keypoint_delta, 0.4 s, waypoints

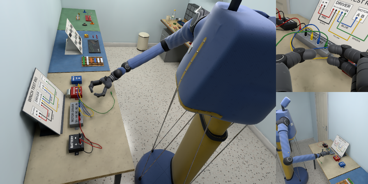R -237 902 1009, -67 32 -67, -74 -17 65, 24, tips 0 -24 159, 15 22 160, -15 23 161. Base. Camera 1017, 9 64 76, 99 -13 0

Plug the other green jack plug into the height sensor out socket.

R513455544587588521561582492t500499500i500500500m500500500 B500500500
